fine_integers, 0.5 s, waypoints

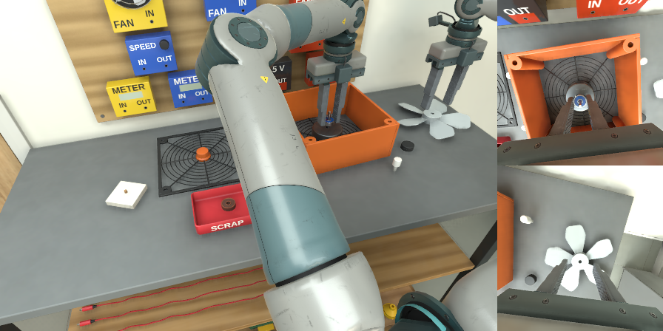R 651 -324 62, 0 0 -100, 5 -100 0, 63. L 656 -2 70, 0 0 -100, 5 -100 0, 31. Base. Camera 3 355 546, 74 -15 -66, -24 -97 -5
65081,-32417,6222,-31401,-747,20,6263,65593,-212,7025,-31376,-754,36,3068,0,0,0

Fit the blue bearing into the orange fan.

65065,-32412,6263,-31412,-750,17,6263,65559,-264,4282,-31382,-735,33,2,-6,5,4
